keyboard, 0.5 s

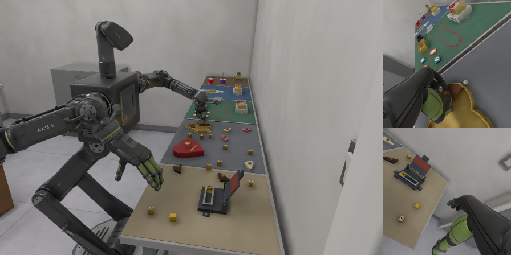R -134 408 606, 0 100 -1, 99 0 -16, 96, tips 15 -12 123, 21 106 124, 4 106 125, -13 107 122, -28 104 102. L 90 599 1522, 0 100 -1, -20 -1 -98, 3, tips 18 -34 106, 18 -58 108, 7 -45 62, -10 -43 55, -22 -42 50. Base. Camera 611, 1 38 92, 100 -3 0

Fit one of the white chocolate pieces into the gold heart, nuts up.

L> d6 r21 s15 e4 z9 thumb 0 6 0 index -1 -9 0 middle -1 1 7 ring 0 2 5 little 0 2 5
